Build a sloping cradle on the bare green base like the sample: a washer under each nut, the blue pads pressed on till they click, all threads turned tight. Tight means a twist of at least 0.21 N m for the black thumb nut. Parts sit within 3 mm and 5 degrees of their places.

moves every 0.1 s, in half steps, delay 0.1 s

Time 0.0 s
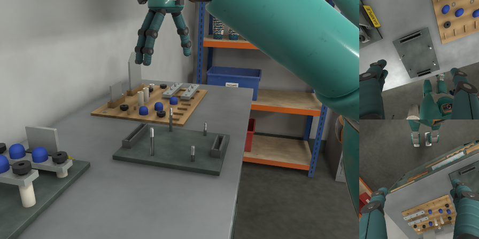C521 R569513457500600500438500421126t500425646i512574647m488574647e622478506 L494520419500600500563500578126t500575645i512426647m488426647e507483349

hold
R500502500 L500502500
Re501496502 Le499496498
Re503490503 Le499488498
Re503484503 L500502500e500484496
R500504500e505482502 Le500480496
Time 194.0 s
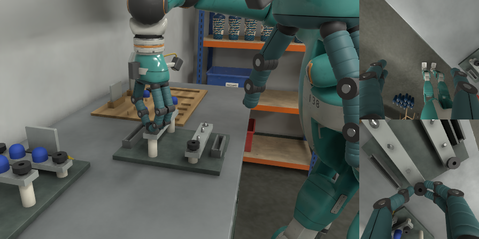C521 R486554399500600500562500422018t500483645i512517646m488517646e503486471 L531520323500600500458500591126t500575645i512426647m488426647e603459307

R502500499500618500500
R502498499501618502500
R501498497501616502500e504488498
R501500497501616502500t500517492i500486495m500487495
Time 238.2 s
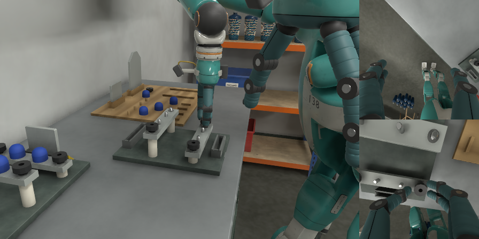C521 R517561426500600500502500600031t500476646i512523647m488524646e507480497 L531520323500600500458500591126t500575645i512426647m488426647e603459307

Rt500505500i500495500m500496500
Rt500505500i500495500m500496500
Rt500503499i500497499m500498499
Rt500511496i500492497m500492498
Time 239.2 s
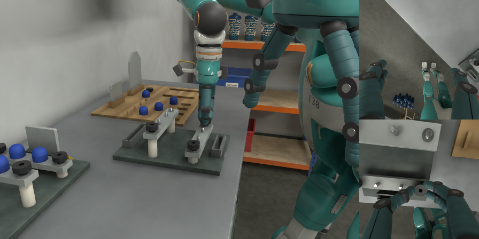C521 R517561426499600500516500599018t500483645i512517646m488520646e507480497 L531520323500600500458500591126t500575645i512426647m488426647e603459307

R500498500500610500500e502492499
R500498500500616500500
R500498500498616501500
R500498500498616501500e503492501
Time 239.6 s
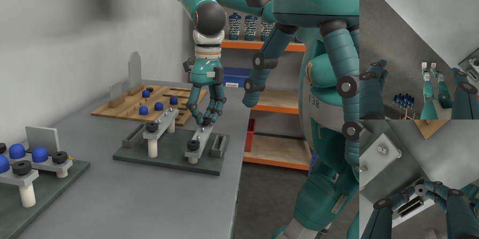C521 R517561426500600500582500558018t500483645i512517646m488519646e507479497 L531520323500600500458500591126t500575645i512426647m488426647e603459307

R500498500500616500500
R500500500501616502500
R500500500499616503500e502492499
R501498497498616501500
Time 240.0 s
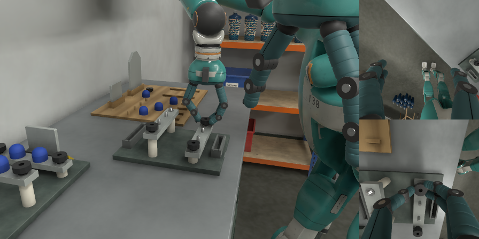C521 R517561427500600501597500474018t500483645i512517646m488519646e507478497 L531520323500600500458500591126t500575645i512426647m488426647e603459307

R499498498498616501500
R499500498500616500500e501494497
R499500498501618502500
R499498498499616503500
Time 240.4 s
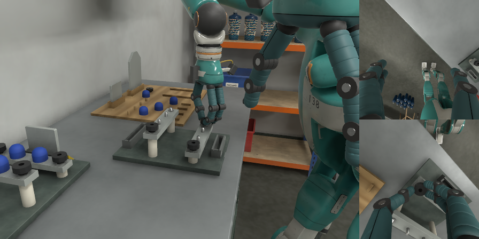C521 R517562427500600500541500409018t500483645i512517646m488519646e508477497 L531520323500600500458500591126t500575645i512426647m488426647e603459307

R499498498499616503500e502492499
R499500498498616501500
R498500496498616501500e502492495
R498498496500618500500
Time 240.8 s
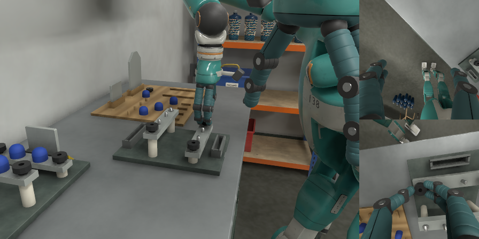C521 R518562427500600500457500410018t500483645i512517646m488518646e508476496 L531520323500600500458500591126t500575645i512426647m488426647e603459307

R498498496501616502500
R496500497501614502500e501490497
R497500499498616501500
R497500499499616503500
